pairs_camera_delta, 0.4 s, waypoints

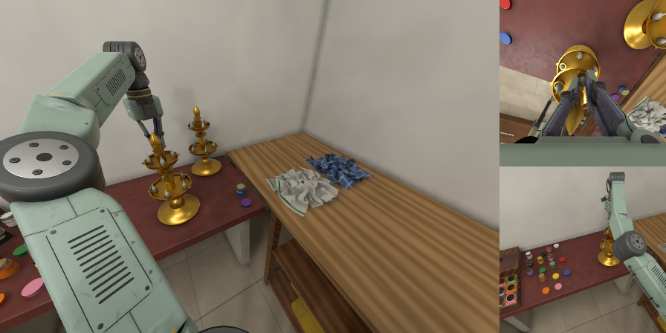R -318 -81 571, 0 82 58, 64 -44 63, 11. Base. Camera 566, 0 -82 -58

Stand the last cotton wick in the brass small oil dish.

position x=+0 y=+2 z=+1 rotation rx=+0.0 ry=+0.1 rz=+0.1 grip=-1 | base forward=+0 left=+0 turn_left=+0.0
